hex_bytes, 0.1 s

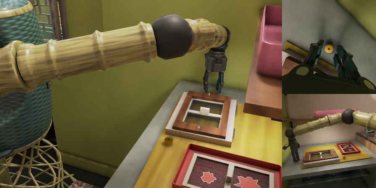R 319 523 1107, 0 100 0, 100 0 -4, 42. Camera 564, 0 45 89, 100 0 0

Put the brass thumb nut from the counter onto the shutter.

7FE7FD84D8008008009EE
